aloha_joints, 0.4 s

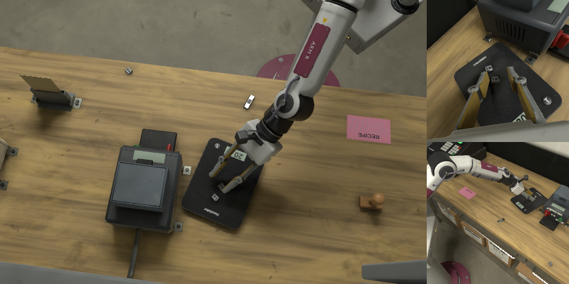R joints -26 51 75 -59 21 -105, 781 276 916, 72 1 -70, 1 -100 0, 42. Camera 966 442 1902, -22 -25 -94, -79 61 2
[-0.451, 0.886, 1.311, -1.029, 0.360, -1.825, 0.29]

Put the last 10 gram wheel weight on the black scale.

[-0.298, 0.694, 1.608, -1.201, 0.194, -1.767, 0.29]
